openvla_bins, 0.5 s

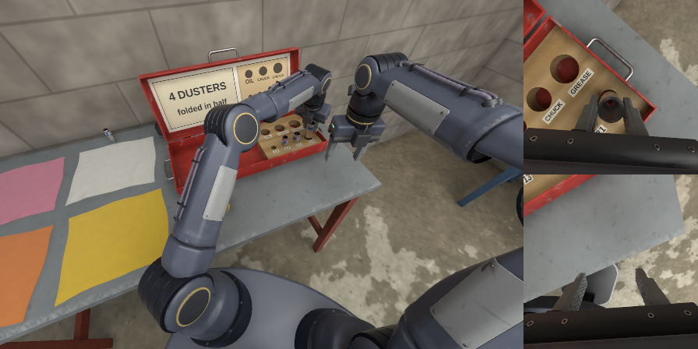R 221 -50 556, 0 61 79, 100 -4 3, 69. L 187 -183 777, 17 37 91, 85 41 -32, 32. Base. Camera 591, 0 -61 -79

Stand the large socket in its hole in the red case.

128 128 128 128 128 128 159 127 130 132 128 128 128 0 128 128 128
